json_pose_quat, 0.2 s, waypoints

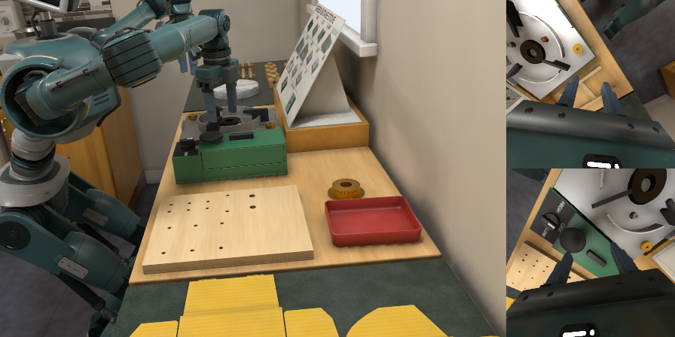R 429 -155 151, -1 0 -100, 65 76 -1, 70. L 352 127 201, -1 0 -100, -57 82 1, 42. Base. Camera 407 -1280 506, 7 91 -41, 99 -11 -8
{"right": {"position": [0.429, -0.155, 0.151], "rotation": [0.003, -0.346, -0.938, 0.002], "gripper": 0.070}, "left": {"position": [0.352, 0.127, 0.201], "rotation": [0.002, 0.298, -0.955, -0.002], "gripper": 0.042}, "base": [0.000, 0.000, 0.000]}

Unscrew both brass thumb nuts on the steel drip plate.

{"right": {"position": [0.447, -0.145, 0.151], "rotation": [0.000, -0.507, -0.862, 0.004]}, "left": {"position": [0.352, 0.117, 0.191], "rotation": [0.002, 0.286, -0.958, -0.002]}}
